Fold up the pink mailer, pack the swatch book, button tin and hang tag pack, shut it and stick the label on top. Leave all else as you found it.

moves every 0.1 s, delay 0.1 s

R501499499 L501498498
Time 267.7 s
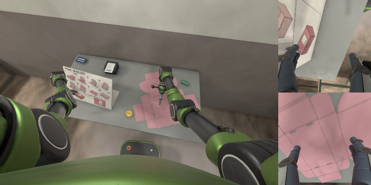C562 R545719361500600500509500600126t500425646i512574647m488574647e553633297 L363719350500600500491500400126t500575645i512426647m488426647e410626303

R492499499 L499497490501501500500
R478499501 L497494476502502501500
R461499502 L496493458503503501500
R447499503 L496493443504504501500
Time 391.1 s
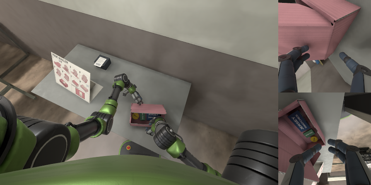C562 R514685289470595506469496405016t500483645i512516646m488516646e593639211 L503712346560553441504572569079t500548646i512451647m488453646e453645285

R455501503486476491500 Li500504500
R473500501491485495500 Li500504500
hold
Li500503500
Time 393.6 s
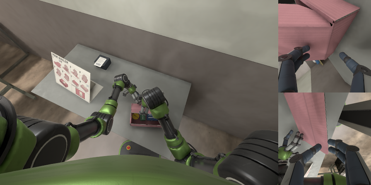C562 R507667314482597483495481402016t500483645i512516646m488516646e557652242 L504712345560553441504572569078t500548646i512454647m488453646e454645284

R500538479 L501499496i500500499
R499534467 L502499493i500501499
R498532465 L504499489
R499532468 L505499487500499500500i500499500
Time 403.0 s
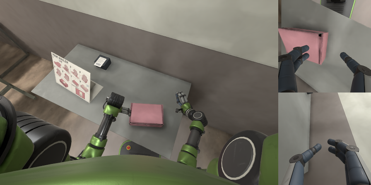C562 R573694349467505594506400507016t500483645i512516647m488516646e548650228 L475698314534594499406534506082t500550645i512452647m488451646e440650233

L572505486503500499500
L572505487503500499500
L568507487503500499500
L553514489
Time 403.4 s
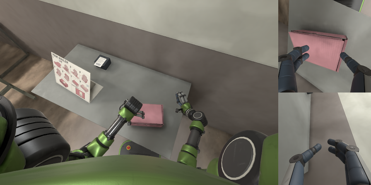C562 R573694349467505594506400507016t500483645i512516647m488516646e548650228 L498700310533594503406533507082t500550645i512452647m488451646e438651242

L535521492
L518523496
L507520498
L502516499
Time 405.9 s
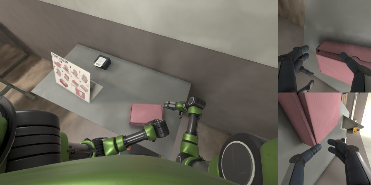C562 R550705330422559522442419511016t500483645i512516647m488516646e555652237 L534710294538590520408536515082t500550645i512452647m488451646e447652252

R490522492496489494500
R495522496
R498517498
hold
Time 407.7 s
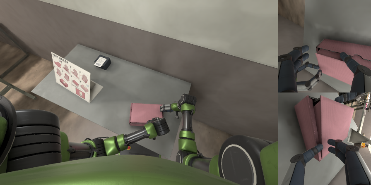C562 R546714326426567505433426504012t500487644i512516647m488516646e557652241 L535710297539590520408536515081t500550645i512452647m488451646e448652253

Rt500478506 L500492503
Rt500477506
hold
Rt500476505
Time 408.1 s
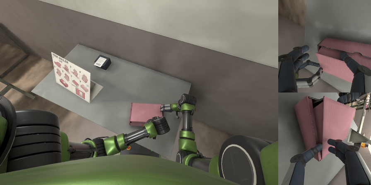C562 R546713326426567505433426504013t500486644i512516647m488516646e557652241 L535708298539590520408537515082t500550645i512452647m488451646e449652253

hold
Rt500475505 L500499501500500500500t500500501
R500505498 L499498500
R510497497t500474505 L491490497501500501500
R524490495t500474505 L479481495502500501500
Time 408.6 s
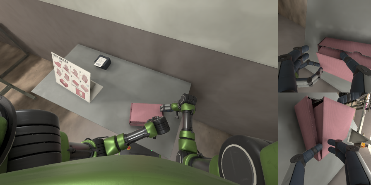C562 R546713326426567505433426504014t500485645i512516647m488516646e557652241 L535707298539590520408537514082t500550646i512452647m488451646e449652253

R544496490500500500500t500475504 L460476502503500502500
R559509486t500497500 L445476512503499502500t500500499
R564527484t500516497 L441483518503499502500
R561540484t500519496 L446491517502499502500
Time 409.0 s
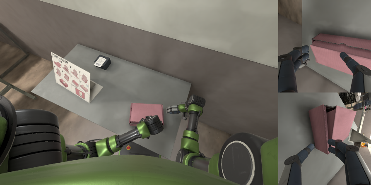C562 R560713323426567505433426504033t500466649i512516647m488516646e557652241 L521700299537590523407535515081t500550646i512452647m488451646e440651249

R550545486500500500500t500513497 L464497512
R539542489 L481499506
R524529493t500503499
hold
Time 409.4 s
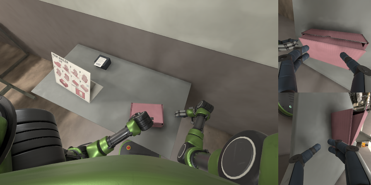C562 R577727319425566504434425504017t500482646i512516647m488516646e561651248 L510699303536590524407533515081t500550645i512452647m488451646e433650243

R504505498t500501500
hold
hold
hold
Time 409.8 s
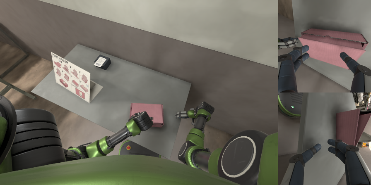C562 R579730318426567505434425504016t500483646i512516647m488516646e562651249 L510699303536590524407533515081t500550645i512452647m488451646e432650243

hold
R476499500
R453499500
R434499501
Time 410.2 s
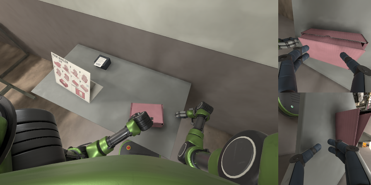C562 R575730318426567504433426504016t500483646i512516647m488516646e561651249 L510699303536590524407533515081t500550645i512452647m488451646e432650243

R428499501500500500500
R430499502
R436500502500500500500
R453500502
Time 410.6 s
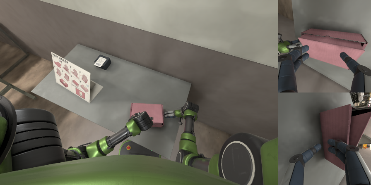C562 R553730319426567504433426504016t500483646i512516647m488516646e557652241 L510699303536590524407533515081t500550645i512452647m488451646e433650243

R470500501
R485499500
hold
hold
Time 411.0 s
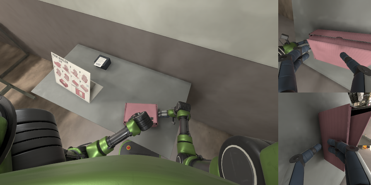C562 R543730320426567504433426504016t500483646i512515647m488516646e556652238 L510699303536590524407533515081t500550645i512452647m488451646e432650243

Ri500501500
R499500499
hold
L500505501498500500500
L500514504495499500500
L500520505493499500500
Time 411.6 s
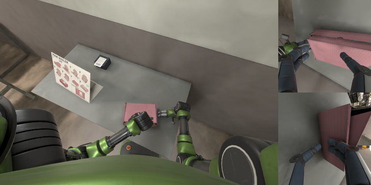C562 R542730320426567504433426504016t500483646i512516646m488516646e556652238 L510699304536590524407533515081t500550645i512452647m488451646e433650243

L500520504493499500500
L500516502494500500500
L500514501496500501500
L500513500497500500500
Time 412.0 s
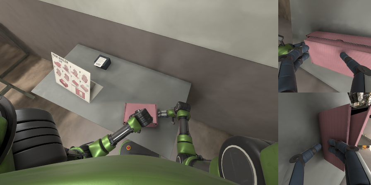C562 R542730320426567504433426504016t500483646i512516646m488516646e556652238 L510705305535592517407534511081t500550645i512452647m488451646e436651244

L500512499497500500500
Ri500501501 L500510499497500500500
L500509499497500500500t500501501
L500507500
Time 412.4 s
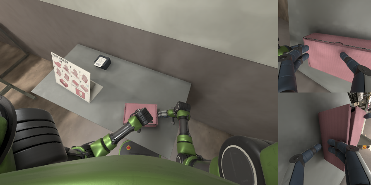C562 R542730320426567504433426504016t500483646i512516647m488516646e556652238 L510709305535593514406533510081t500550645i512452647m488451646e437651245

Ri500501500
hold
L499501499
hold
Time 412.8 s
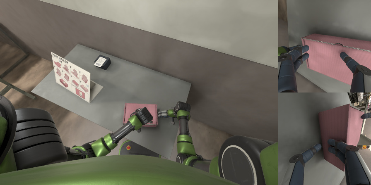C562 R542730320426567504433426504016t500483646i512516647m488516646e556652238 L510711305534593512406533509081t500550646i512452647m488451646e438651245

hold
R513492499 L499503499t500501499
R526483501501502502500i500501500 L499503498
R533474508504511506500 L496492499
R532470517507521512500i500499500 L490479500499501500500
R529468523510530516500 L474473505498501500500
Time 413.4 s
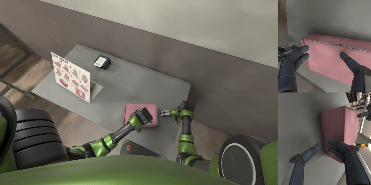C562 R549726321425565508435424505016t500483646i512517647m488516646e556652238 L510711305534593512406533509081t500550645i512452647m488451646e438651245

R527467527511534518500 L456476509496500500500
R525466528512536519500 L438481513494500500500
R523466529512537520500 L428485516494500500500
R523466530513537520500 L424486517494501500500
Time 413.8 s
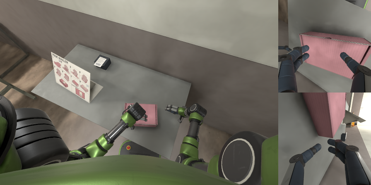C562 R558715330423548542455412516016t500483646i512516647m488516646e553651236 L498703308535593508406534508082t500551645i512452647m488451646e435650239

R523467530513537520500 L424487517494501501500
R523467530512537520500 L433488514494500501500
R522467530512536520500 L445491512495500501500
R519471526511532517500 L464494508
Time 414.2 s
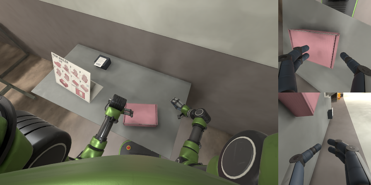C562 R566703342440523577483403516016t500483646i512516647m488516646e551651232 L474699313535594500407535507082t500551645i512452647m488451646e439649232

R515477521509526514500
R509485512506517509500
hold
hold
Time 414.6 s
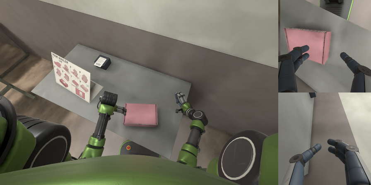C562 R572695350465506593504400508016t500483646i512516647m488516646e549650228 L465697315535594498406535506082t500551645i512452647m488451646e442649232

hold
hold
B500501500
B502504502
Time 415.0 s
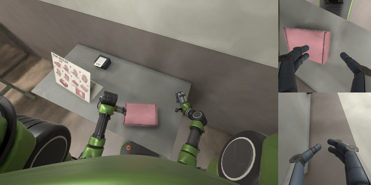C562 R572694350467504594506400507016t500483646i512516647m488516646e548650228 L464697315534594498406534506082t500551645i512452647m488451646e442649232

B505511504
B509519507
B513528510
R496499502 B516535513
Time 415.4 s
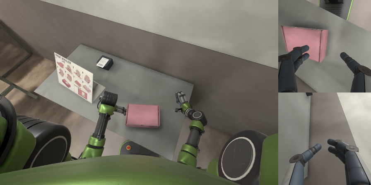C562 R571694351467504594506400506016t500483646i512516647m488516646e548650228 L463697316534594498406534506082t500551645i512452647m488451646e442649232

B518541516
B521547518
B523552520
B525556521
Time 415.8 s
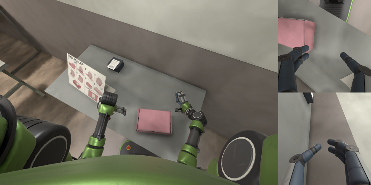C562 R572694350467504594505400507016t500483646i512516647m488516646e551650226 L464697315534594498406534506082t500551645i512452647m488451646e445649231

B526559522
B527562523
B527564524
B528564525
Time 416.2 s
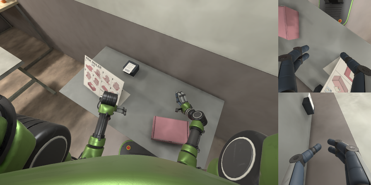C562 R572694350467504594506400507016t500483646i512516647m488516646e551650225 L464697315534594498406534506082t500551645i512452647m488451646e445649230

B528563524
B527561523
B525558522
B523553521
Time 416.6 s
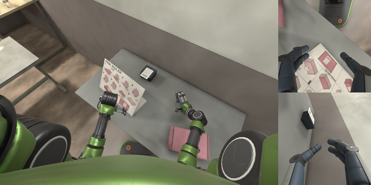C562 R573694350467505594505400507016t500483646i512516647m488516646e552650225 L465698315535594498406535506082t500551645i512452647m488451646e446649230

B522549519
B520544516
B517537514
B513530512
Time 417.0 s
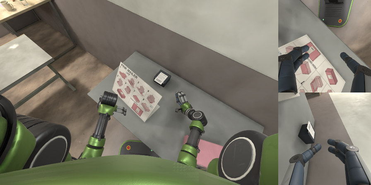C562 R573694350467505594505400507016t500483646i512516647m488516646e551650226 L465698315535594498406535506082t500551645i512452647m488451646e445649230

B510523509
B507515506
B504507503
hold
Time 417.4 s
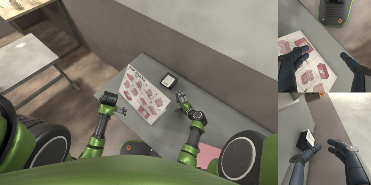C562 R573694350467505594505400507016t500483646i512516647m488516646e550650227 L465698315535594498406535506082t500551645i512452647m488451646e444649231

hold
hold
hold
hold
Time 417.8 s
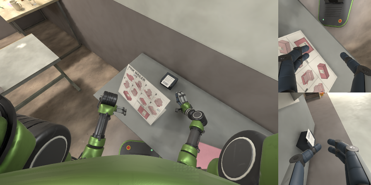C562 R572694350467504594506400507016t500483646i512516647m488516646e548650228 L464697315534594498406534506082t500551645i512452647m488451646e442649232

R494510509500499500500t500498500i500502500m500502500
R490522518500498501500t500494500i500506500m500506500
R486536529500497502500
R483545537500496502500
